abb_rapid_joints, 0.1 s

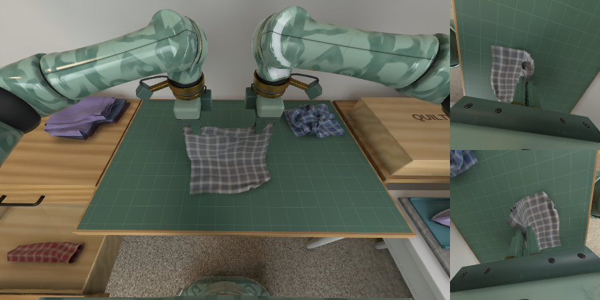R joints 106 28 -87 103 127 -113 22, 498 -88 973, 10 0 -100, -100 0 -10, 8. L joints 99 25 -79 102 127 -123 29, 496 75 970, 10 0 -99, 99 0 10, 3. Torso joints 254. Base. Head 0 52. Camera 177 0 1282, 62 0 -78, 0 -100 0
T_ROB_R: MoveAbsJ [106.3,27.6,-87.4,103.1,126.9,-112.5,22.4], vmax, fine, tool0;
T_ROB_R: g_MoveTo 8.3;
T_ROB_L: MoveAbsJ [98.8,24.6,-78.8,102.5,126.9,-123.1,29.1], vmax, fine, tool0;
T_ROB_L: g_MoveTo 3.3;
Set_torso [254.3];
Set_base [0.0,0.0,0.0];
Set_head [0.1,51.6];

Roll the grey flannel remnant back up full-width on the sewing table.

T_ROB_R: MoveAbsJ [102.9,26.3,-86.9,98.2,123.4,-111.8,18.3], vmax, fine, tool0;
T_ROB_R: g_MoveTo 6.0;
T_ROB_L: MoveAbsJ [94.6,23.1,-76.9,97.6,122.8,-123.4,25.1], vmax, fine, tool0;
T_ROB_L: g_MoveTo 0.0;
Set_head [0.1,51.7];
